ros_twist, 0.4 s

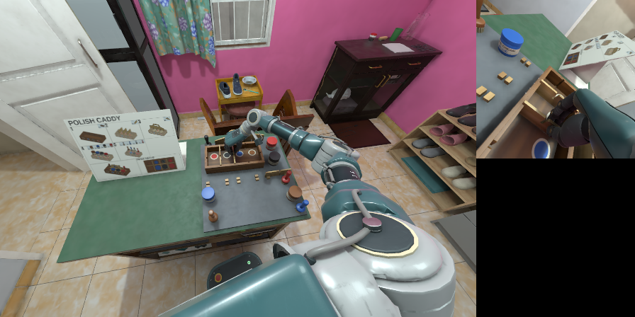R 576 -189 68, 4 2 -100, 21 98 3, 0, tips 16 38 125, 24 54 125, 7 53 127, -10 43 56, -22 42 51. Base. Head -22 55. Camera 121 -32 701, 53 -21 -82, -38 -93 0

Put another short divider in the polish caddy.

twist: {linear: {x: -0.001, y: 0.000, z: -0.002}, angular: {x: 0.00, y: 0.00, z: 0.00}}
gripper: {position: 0.005}
thumb: {thumb_x: -0.004, thumb_y: -0.037, thumb_z: 0.010}
index: {index_x: 0.003, index_y: 0.020, index_z: 0.005}
middle: {middle_x: 0.002, middle_y: 0.025, middle_z: 0.010}
ring: {ring_x: 0.000, ring_y: 0.000, ring_z: 0.000}
little: {little_x: 0.000, little_y: 0.000, little_z: 0.000}
cmd_vel: {linear: {x: 0.000, y: 0.000}, angular: {z: 0.000}}
head: {pan: 0.00, tilt: 0.00}
